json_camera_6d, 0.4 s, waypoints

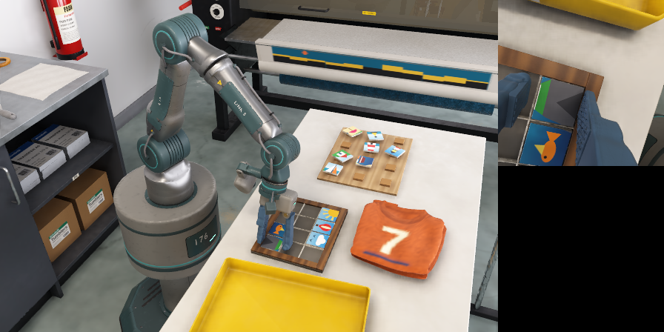R 38 185 1272, -15 89 43, -91 -29 29, 54. Base. Camera 915, -4 -82 -58
{"arm": {"position": [0.038, 0.185, 1.272], "rotation": [-0.381, 0.350, -0.856, -0.912, -0.292, 0.287], "gripper": 0.054}, "base": [0.000, 0.000, 0.000]}

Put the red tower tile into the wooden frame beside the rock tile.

{"arm": {"position": [0.046, 0.161, 1.271], "rotation": [-0.419, 0.341, -0.841, -0.901, -0.269, 0.340], "gripper": 0.054}, "base": [0.000, 0.000, 0.000]}
